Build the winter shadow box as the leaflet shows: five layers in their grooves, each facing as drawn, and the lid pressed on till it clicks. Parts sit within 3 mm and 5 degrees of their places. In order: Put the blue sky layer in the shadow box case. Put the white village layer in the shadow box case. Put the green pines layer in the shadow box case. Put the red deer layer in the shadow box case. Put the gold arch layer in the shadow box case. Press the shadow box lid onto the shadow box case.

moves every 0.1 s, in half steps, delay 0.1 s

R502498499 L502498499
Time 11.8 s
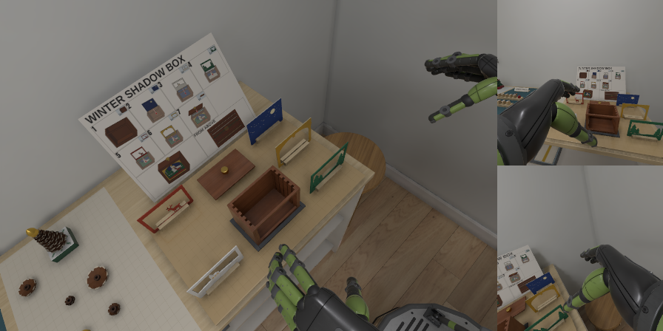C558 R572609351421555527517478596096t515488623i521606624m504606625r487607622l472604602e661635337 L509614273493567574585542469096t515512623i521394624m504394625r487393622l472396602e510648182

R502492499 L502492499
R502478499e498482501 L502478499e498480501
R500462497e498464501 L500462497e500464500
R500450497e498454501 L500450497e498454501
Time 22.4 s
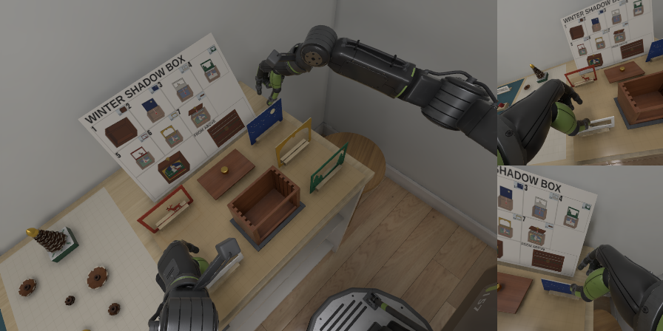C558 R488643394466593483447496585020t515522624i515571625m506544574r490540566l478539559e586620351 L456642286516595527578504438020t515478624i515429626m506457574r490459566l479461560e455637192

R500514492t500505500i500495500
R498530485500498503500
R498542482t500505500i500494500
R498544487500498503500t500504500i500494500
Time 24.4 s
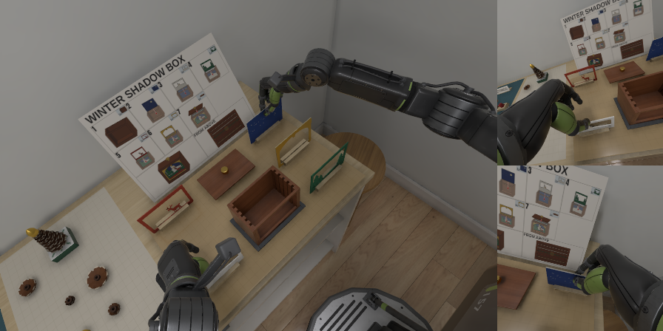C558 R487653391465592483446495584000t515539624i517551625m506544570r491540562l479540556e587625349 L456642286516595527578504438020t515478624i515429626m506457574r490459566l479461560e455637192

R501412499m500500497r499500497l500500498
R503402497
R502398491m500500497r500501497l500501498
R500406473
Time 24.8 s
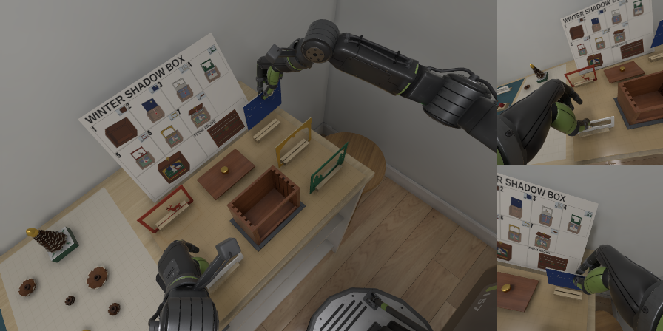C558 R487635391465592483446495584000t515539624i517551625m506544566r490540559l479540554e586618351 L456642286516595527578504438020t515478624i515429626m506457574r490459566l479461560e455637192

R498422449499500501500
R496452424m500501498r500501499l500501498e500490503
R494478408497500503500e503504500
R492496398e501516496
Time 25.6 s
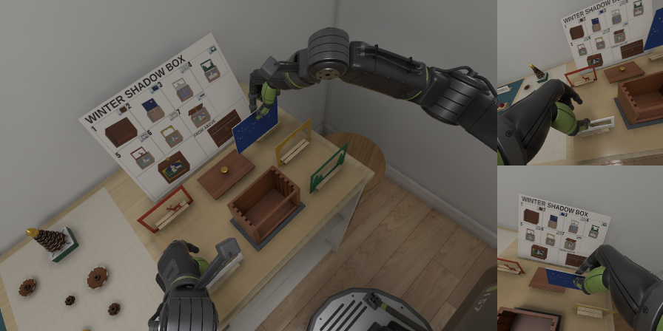C558 R484621357462590481447496584000t515539624i517551625m506545563r490542556l478542551e584616351 L456642286516595527578504438020t515478624i515429626m506457574r490459566l479461560e455636192

R492500401497500503500
R494504408497498503500
R495508417
R498514439497500500500
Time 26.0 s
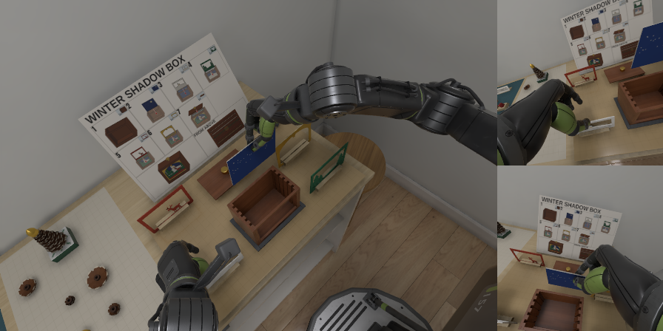C558 R482622336460589479447496584000t515539624i517551625m506545563r490542556l478542551e579620349 L456642286516595527578504438020t515478624i515429626m506457574r490459566l479461560e455636192

R500518462
R501512482
hold
hold
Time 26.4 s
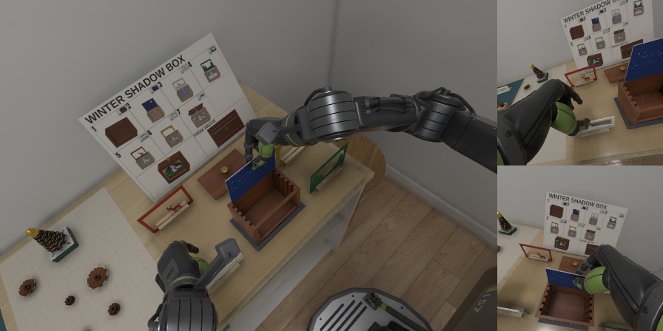C558 R482625329460589478447497585000t515539624i517551625m506545563r490542556l478542551e575622346 L456642286516595527578504438020t515478624i515429626m506457574r490459566l479461560e455637192

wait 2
R503496503
hold
R504498501
hold
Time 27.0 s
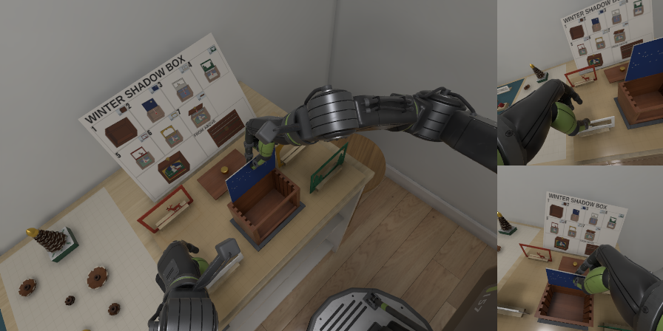C558 R482625329460589478447497584000t515539624i517551625m506545563r490542556l478542551e575622346 L456642286516595528578504438020t515478624i515429626m506457574r490459566l479461560e455636192

hold
hold
R501500499
R500502494497502500500
R500504494
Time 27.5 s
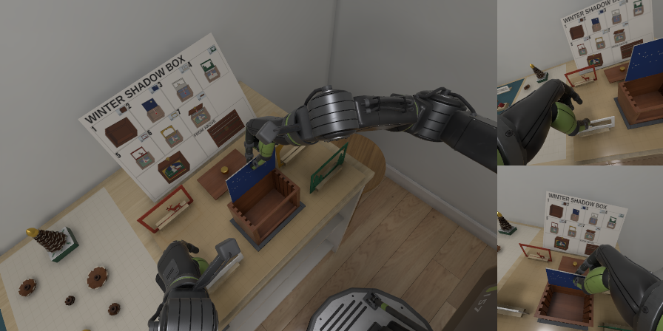C558 R482625329460589478447497585000t515539624i517551625m506545563r490542556l478542551e576622346 L456642286516595528578504438020t515478624i515429626m506457574r490459566l479461560e455636192

R501506496497500500500
R501506499
R503506500
R503506500
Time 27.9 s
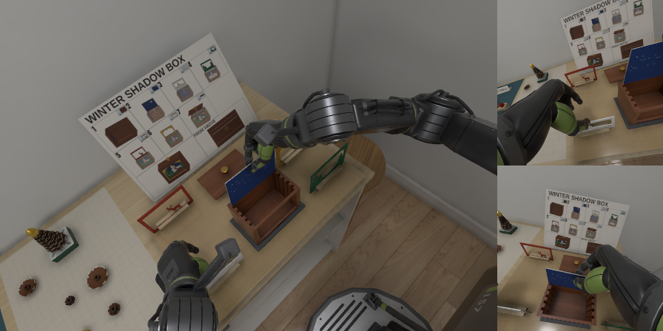C558 R481627329460589476447499585000t515539624i517551625m506545563r490542556l478542551e575623346 L456642286516595528578504438020t515478624i515429626m506457574r490459566l479461560e455636192

R504506498e504498504
R504506498501500499500
R501502499504502496500
R500502497505502494500
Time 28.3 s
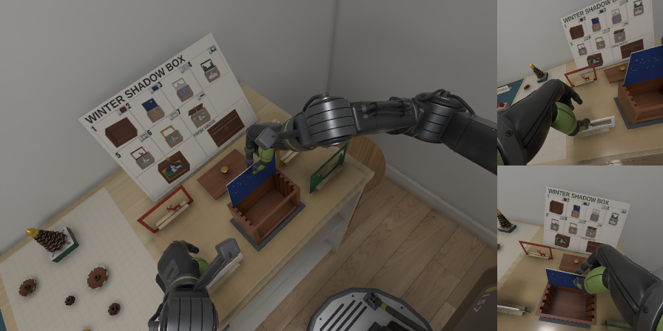C558 R481629328461589477447499585000t515539624i517551625m506545563r490542556l478542551e576624346 L456642286516595527578504438020t515478624i515429626m506457574r490459566l479461560e455637192

R497504494505500494500
R497504494504500496500
R498504496504500496500
R500504497
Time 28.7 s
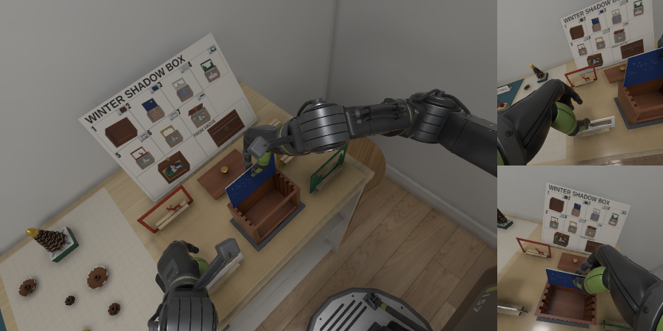C558 R480630328464591480448498585000t515539624i517551625m506545563r490542556l478542551e573622346 L456642286516595528578504438020t515478624i515429626m506457574r490459566l479461560e455637192

hold
hold
hold
R503516500 L505514494t501494500i500505500
R503534500 L508530488501502499500
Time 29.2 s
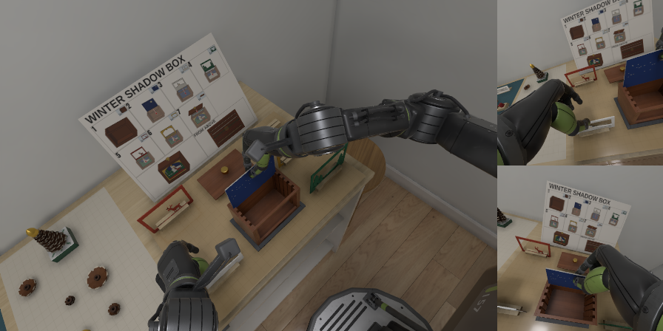C558 R480631327465592481448498585000t515539624i517551625m506545563r490542556l478542551e572622345 L456642286516595528578504438020t515478624i515429626m506457574r490459566l479461560e455637192

R503544500 L509540484t500494500i499506500
R503546500 L509542487t500495500i500506500
R503548500 L507540493t499496500i500506500
R503548500 L504532498499500499500t500496500i501506500
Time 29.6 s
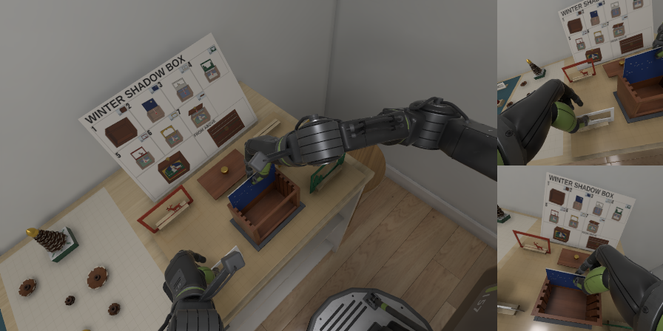C558 R480640327465592481447498585000t515539624i517551625m506545563r490542556l478542551e575627344 L457650283517594528578504437010t515471625i515435626m506457574r490459566l479461560e458639185

R503540500 L501516501t500495500i501506500
R503532500 Lt500495500i501506500
R501516501 Lt500495500i500506500
Lt500495500i500506500
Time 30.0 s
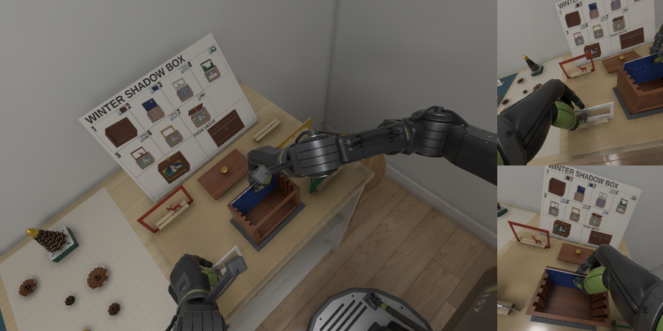C558 R480649328465592481447498585000t515539624i517551625m506545563r490542556l478542551e578632342 L457655283518594527578503437000t515465625i516443626m506457574r490459566l479461560e459640183

Lt500495500i501505499
L503498500t500495500
Lt500496499i500504499
Lt501491496i501507498m500500498r500500498l500500498
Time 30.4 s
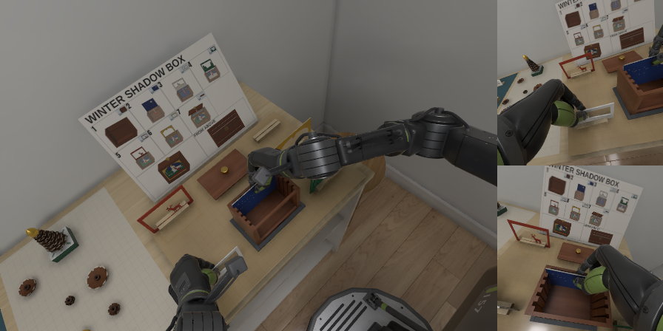C558 R480649328465592481447498585000t515538624i517550625m506545563r490542556l478542551e578632342 L457655283518594527578503437000t515462626i517449625m506457574r490459566l479461560e459640183

Rt502510497r500501500 Lt502487494i502511496m500500497r500500497l501500497
Lm500500497
Rt502508498i501493498 L501494499m500500497r500500497l501499497
Rt500503499i500498499r500499500 L501478499t501488496m500500497r500500497
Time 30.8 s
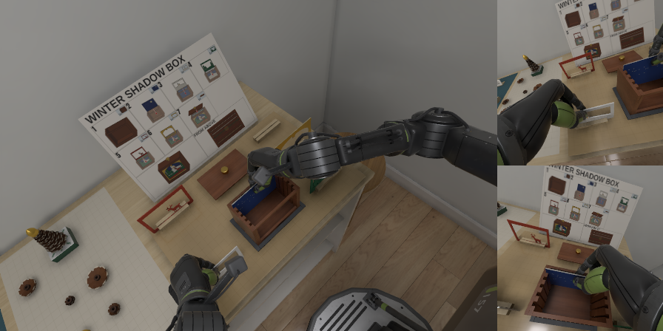C558 R480649328465592481447498585000t515538624i517550625m506545563r490543556l478542551e578632342 L457655283518594527578503437000t515461624i517449626m506457571r491460563l479461557e459640183

R503494500t500499500i500501500 L503456500m500500497l500500498
R506480500501500499500t500497500i500504500 L503434500m500500497r499500497l500500498
R511464502t500495500i499505500e498478511 L503416500e470468530
R535464512t500487500i498517500m500499505r500499504l500499504e521478519 L504406498t502488496m500500497r500499497l500499498
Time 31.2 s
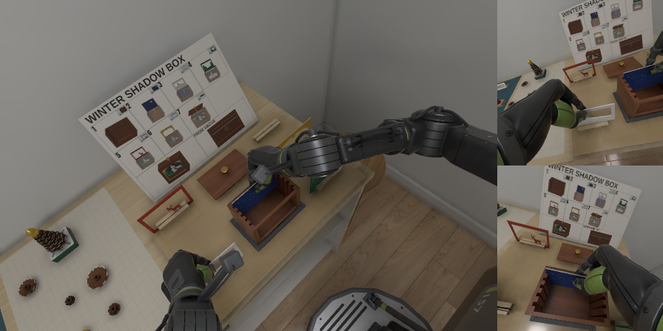C558 R480647328466592481447498585000t515536624i517553625m506545563r490542556l478542551e577632343 L457645283518594528578503437000t515461624i517449626m506457567r490460560l479460554e457638187

R562474524501500499500t500490500i498514500m500499504l500499503e549486523 L506402500
R582492531500500497500t500494500m500499507r500499507l501498505e570494521 L515408516501502499500m500500497r500499498l500499498
R588504534501500496500m500500504l500500503e586496519 L526416537504502498500e471458576
R589512535m500501504r500500504l500501503 L538446559504500498500m500499499r499499499l500499499e479460583
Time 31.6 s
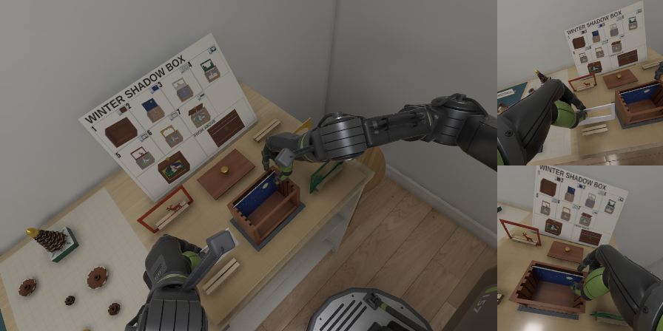C558 R493643333467593482448498585015t515525624i515567625m506544569r490541562l478540555e587628347 L459625285519594528577504437000t515461624i517449626m506457564r490459557l478459552e450630197

R589510535501500496500i500500501m500500502r500500502l500500502 L547474573504500498500e488468581
R588510534m500500502r500500502 L552492580503500497500e497478581
R587510533501498496500m500500502 L552496580506500497500e508488583
R581510530m500500502l500500501 L552500580506498497500
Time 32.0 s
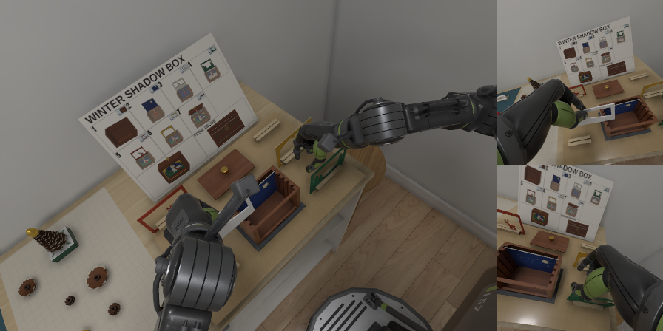C558 R512646341469594483448498585016t515525624i515568626m506544572r490540565l478540558e608627349 L469620301520593530578504437000t515461624i517449626m506456563r490458556l478458551e447623215

R571506526501500496500 L550500578506498497500
R555506520m500500501l501500501 L546504574506500500500
R537504512 L541510565506500500500
R517500505l501499501 L529514545
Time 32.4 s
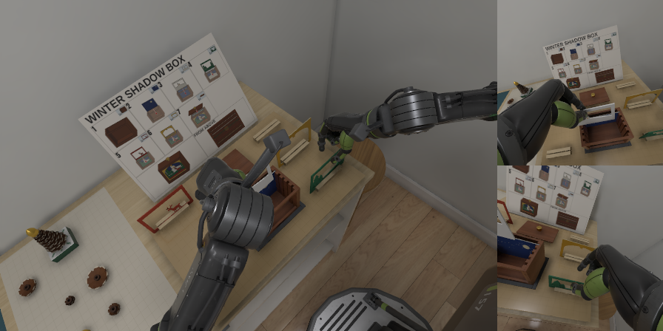C558 R526648346472594483447499585015t515525624i515568626m507544574r490541566l478540559e626622347 L479621318521592533578505437000t515461624i517449626m506456563r490458556l478458551e452623233

L517516526
L508512510
hold
hold
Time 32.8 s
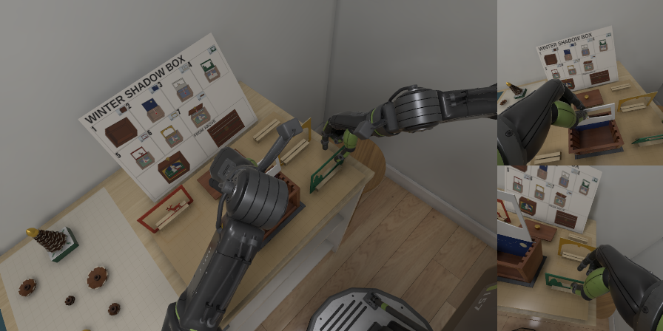C558 R527648347472594483447499585015t515525624i515568626m507544574r490540566l479539560e628621347 L483624324521591534578505438000t515461624i517449626m506456563r490458556l478458551e455624239

hold
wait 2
L498498496t503488496m500499499r500499499
R498498496 L497498494
hold
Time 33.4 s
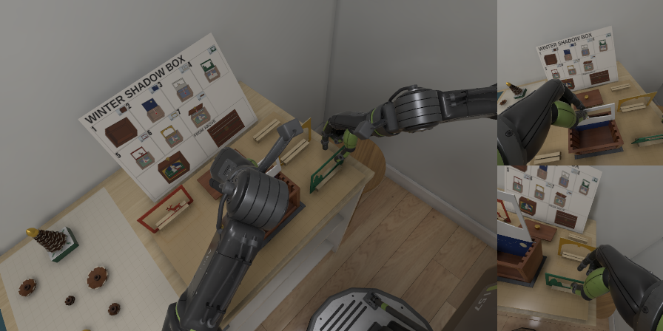C558 R527648347472594483447499585015t515525624i515568626m507544574r490540566l479539560e628621347 L483624324521591535578505438000t516461624i517449626m506455563r490458556l478458551e455625238

R498498496
hold
hold
L500500497
L499504499499498501500
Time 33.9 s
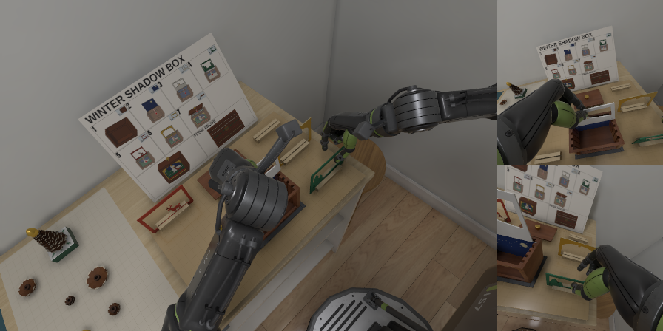C558 R527648347472594483447499585015t515525624i515568626m507544574r490540566l479539560e628621347 L483624323521591535578505438000t516461624i517449626m506455562r490457556l478458551e455625238

L499506499497498503500
L500506500
L500506497
L500508497
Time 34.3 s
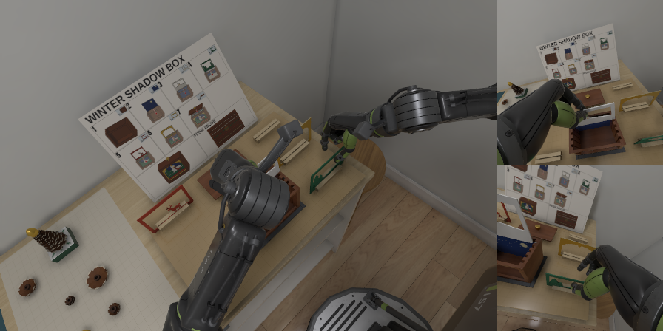C558 R527648347472594483447499585015t515525624i515568626m507544574r490540566l479539560e628621347 L482626324520592534579506438000t516461624i517449626m506455562r490457556l478458551e455625238

L500506497
L498506496
L501506496499500501500
L503504497496500504500
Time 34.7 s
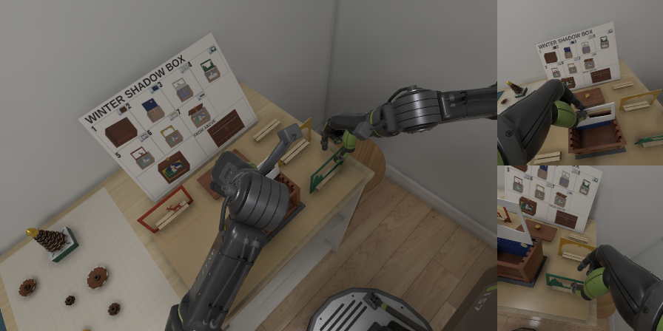C558 R527648347472594483447499585015t515525624i515568626m507544574r490540566l479539560e628621347 L482628324520592534579506438000t516461624i517449626m506455562r490457556l478458551e455626238

L504502501495500506500
L506504503496500504500
L506504503496500504500
L504506501496500504500
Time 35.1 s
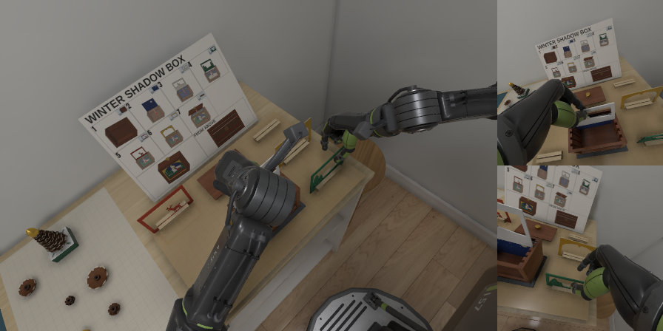C558 R527648347472594483447499585015t515525624i515568626m507544574r490540566l479539560e628621347 L483629324516594530578506438000t516461624i517449626m506455562r490457556l478458551e456625239

L503504500
hold
hold
hold
R500512494t500505500i500493500 L500516497
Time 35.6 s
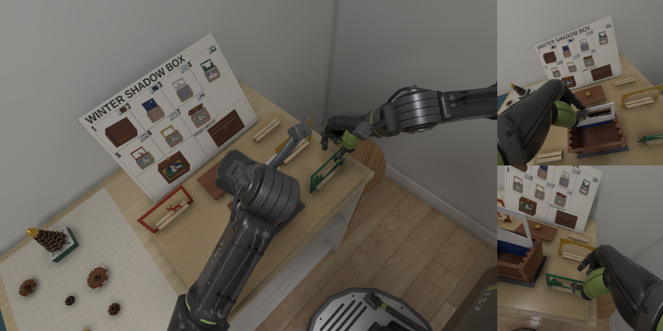C558 R527648347472594483447499585015t515525624i515568626m507544574r490540566l479539560e628621347 L484630325515595529578507438000t516461624i517449626m506455562r490457556l478458551e457625241

R501526493500500497500 L500536497500500503500
R501530493t500505500i501492500 L500550497e502520483
R500524494t500505500i501492500 L501552499e502520480
R500514497t500504500i501493500 L500552497
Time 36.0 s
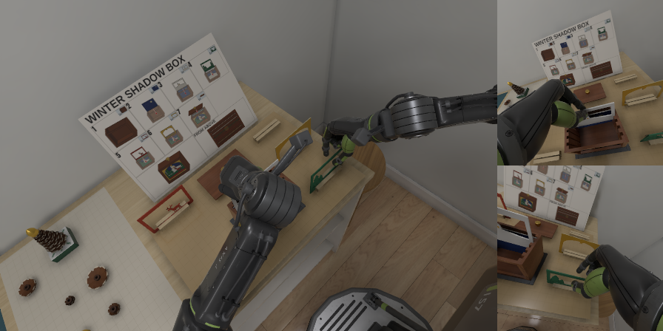C558 R527653346473595483447500585007t515530624i515561626m507544574r490540566l479539560e628622346 L484637325514595529578507438000t516461624i517449626m506455562r490457556l478458551e457628238

Rt500505500i501492499 L500552497500498500500
Rt500505500 L500546497
Rt500505500 L500536497
Rt500505500 L500520497
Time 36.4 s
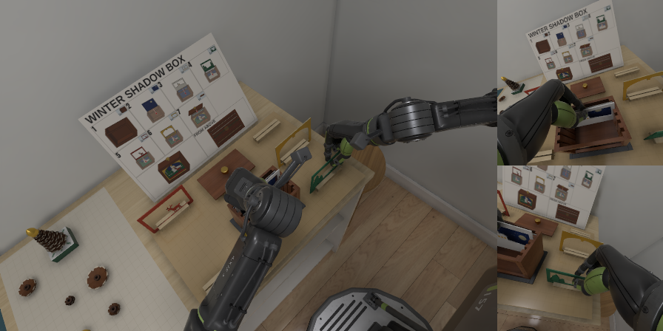C558 R527655346473595483447500585000t515536625i517552626m507544574r490540566l479539560e629623346 L484648325514595529579507439000t516461624i517449626m506455562r490457556l478458551e458633235

Rt500502499i500498499
Rt500505498i501493498m500500499r500500499l500500499
Rt501509497i502488496m500500497r500500497l500500497 Lt504488496
Rt501511496i502488495
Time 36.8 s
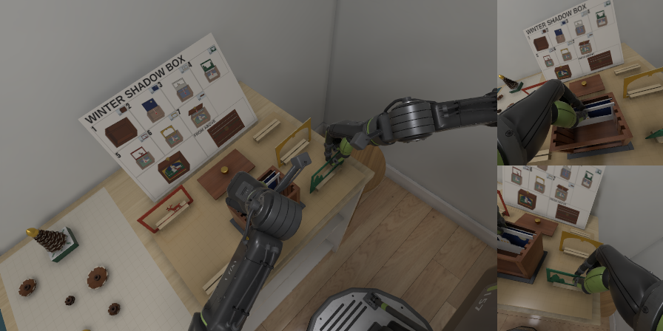C558 R527655346473595483447500585000t515538624i517552625m507544574r490540566l479539559e629623346 L484651325514595529579507439000t516461624i517449626m506455562r490457556l478458551e459635234

Rt501512496i502488495m500500497r500500497l501500497
R500494497i502489496m500500497r500500497 Lt502491497i500508497
R500474497m500500497l501501498 Lt501497499i500503499
R500450497m500500497r500500497l500500498 L500494497t500501500i500499500
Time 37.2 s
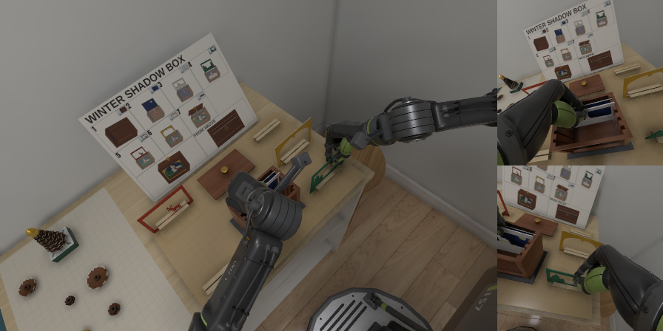C558 R527655346473595483447500585000t515538624i517550625m507544570r490540562l479539556e629623346 L484651325514595529579507439000t516461624i517449626m506455562r490457556l478458551e459635234

R500422497 L498478496t500503500i500497500
R500402497t502512496m500500497r500501497l500500498 L490462496t500505500i500495500
R497394494499498501500 L463462496t500516500i499480500m500501505r500502504l500502504
R490396491m500500497r500501498l500501498e454462523 L433474496500502497500t500512500i499485500m500502507r500501504l500501503
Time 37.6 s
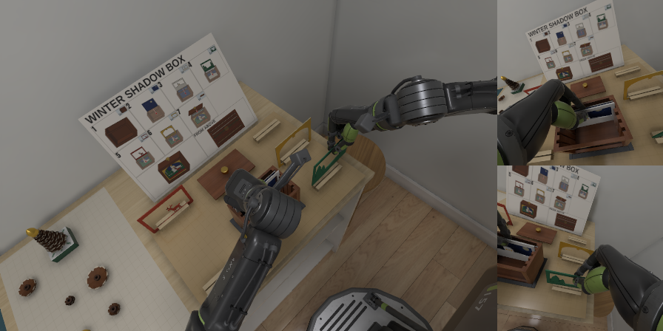C558 R527640346473595483448500585000t515538624i517550625m507544566r490540559l479539553e625618349 L483647325514595529579507439000t516464624i517446625m506455562r490457556l478458551e458633234

R465410476e429472527 L412490496500502494500t500506500m500501508r500502507l501502505
R437432462499500501500m500501498r499501499l500501499 L404500496t499500500i499499500m500500504l501500503
R417464452497500503500 L401504496501500496500m500499503r500500503l500500503
R410488448496500504500 L402506495503500494500m500500502r500500502l500500502e480484466
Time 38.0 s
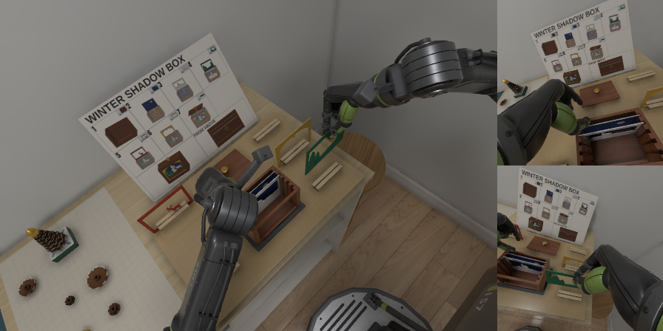C558 R520621342472594482447500585000t515538624i517550625m507544563r490541557l478541552e611612354 L466644325516595528578505438016t516475624i516431626m506456571r490460563l479460556e453629228

R407498445496500504500r500501499l500501499 L404506496503500494500m500500502r500500502
R410500445496500504500 L405504495501500496500m500500502r500500502l501500501
R413502448497500506500 L404504496501500496500m500500502l501500501
R421508453499500504500 L406506496503500497500r500500501
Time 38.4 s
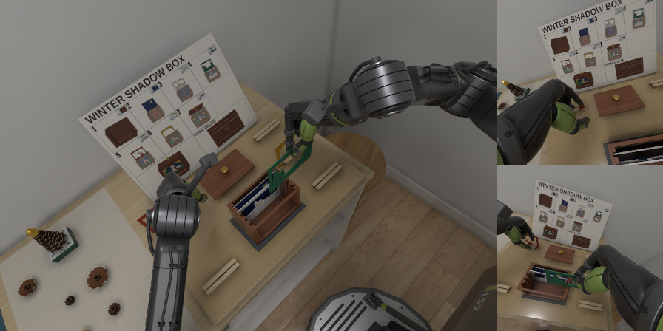C558 R500620331469593479447501585000t515538624i517550625m507545563r490543556l478542551e587614353 L445646325520594528578502437016t515475624i515431626m506456573r490460565l478460558e450626222

R442514466e444502481 L413504497503500497500l500501501
R465516479500500503500e473504489 L425504497500500497500
R487510491 L445502498501500499500
R500504497499500501500 L466500502501500499500
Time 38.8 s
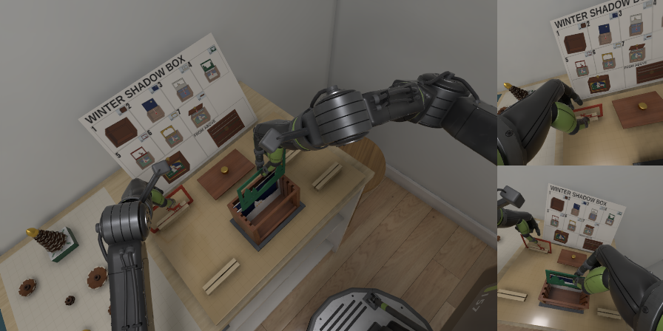C558 R487623323468592479447501585000t515538624i517550625m507545562r490543556l478542551e574614349 L426648324523593528578500437016t515475624i515431626m506456574r490460566l479461559e448623221

L483498501
hold
hold
hold
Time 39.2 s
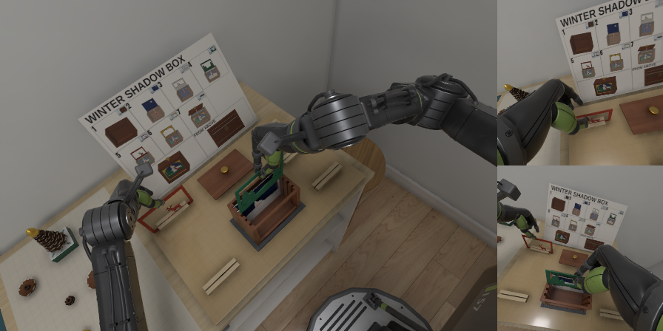C558 R486624323467592478447501585000t515538624i517550625m507545562r490543556l478542551e574615348 L421648325524593529578499437016t515475624i515431626m506456574r490460566l478461560e448622222

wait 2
R506496500 L506498500
Rt503512496
L504498501
R503498500
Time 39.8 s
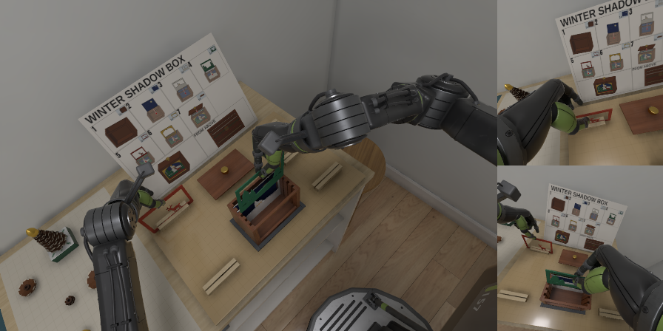C558 R486624323467592478447501585000t515538624i517550625m507545562r490543556l478542551e574615349 L421649325524593529578499437016t515475624i515431626m506456574r490460566l478461560e448623222

hold
hold
R503500500
R501506501499502499500
R501510501497502500500
